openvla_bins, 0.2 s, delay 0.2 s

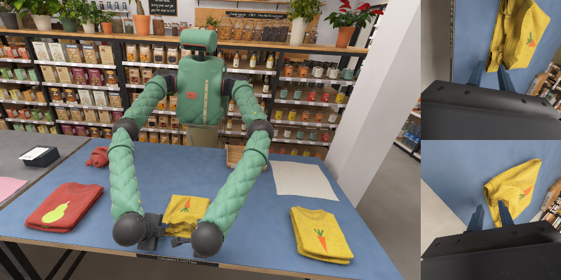R -172 343 737, 27 44 86, 10 -90 43, 32. L -40 357 730, -14 41 90, 10 -90 43, 32. Base. Camera 711, 5 -87 -49

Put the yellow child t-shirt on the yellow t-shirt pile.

128 123 122 110 126 129 74 128 122 122 109 127 129 74 128 128 128
